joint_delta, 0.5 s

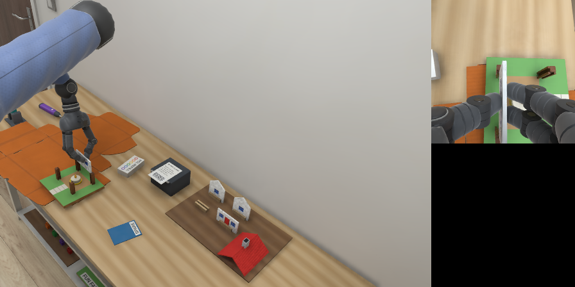R joints 97 0 -131 77 -74 24 7, 755 -24 122, -24 -31 -92, -90 43 8, 0, tips 0 -12 176, 15 11 177, -15 11 178. Torso joints 828. Camera -133 -790 1019, 78 22 -58, 33 -94 10

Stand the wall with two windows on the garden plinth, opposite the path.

R479494494481507491496501t500506498i500495498m500496499
